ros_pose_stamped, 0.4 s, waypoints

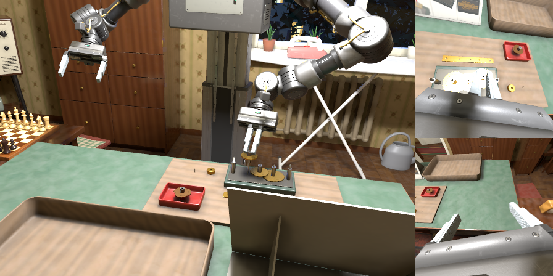R 457 -345 257, 78 19 -60, 33 -94 13, 110. L 495 241 114, 72 -3 -69, -4 -100 0, 11. Base. Camera 1345 394 539, -86 -29 -42, -33 94 3
right_pose: {position: {x: 0.4573, y: -0.3449, z: 0.2570}, orientation: {x: -0.877, y: -0.177, z: -0.447, w: 0.018}}
right_gripper: {position: 0.1100}
left_pose: {position: {x: 0.4946, y: 0.2409, z: 0.1139}, orientation: {x: 0.919, y: -0.020, z: 0.393, w: 0.009}}
left_gripper: {position: 0.0109}
base: {forward: 0.0000, left: 0.0000, turn_left: 0.000}

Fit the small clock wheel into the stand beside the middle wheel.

right_pose: {position: {x: 0.4573, y: -0.3449, z: 0.2571}, orientation: {x: -0.877, y: -0.177, z: -0.447, w: 0.018}}
left_pose: {position: {x: 0.4944, y: 0.2406, z: 0.1033}, orientation: {x: 0.919, y: -0.020, z: 0.393, w: 0.010}}
left_gripper: {position: 0.0061}
base: {forward: 0.0002, left: 0.0000, turn_left: 0.000}
